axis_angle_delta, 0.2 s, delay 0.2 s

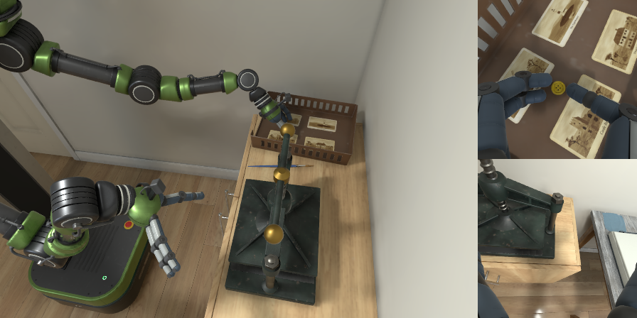R 731 -204 250, 84 -11 -53, 5 -96 27, 126, tips 0 -103 127, 12 102 129, -12 102 129. L 898 374 32, 59 27 -76, 31 -95 -10, 20, tips 0 19 130, 12 -15 130, -12 -20 131. Camera 915 -475 848, -16 62 -77, 98 19 -5

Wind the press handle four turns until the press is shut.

right position: 5.5 4.6 6.3; rotation: -0.74 -0.25 -0.62 19.3; thumb: 0.0 0.0 0.0; index: 0.0 0.0 0.0; middle: 0.0 0.0 0.0
left position: -6.3 -1.4 8.8; rotation: -0.24 -0.97 0.00 3.6; gripper: 2.3; thumb: 0.0 0.1 -0.1; index: 0.0 -0.4 0.1; middle: 0.0 0.1 0.0
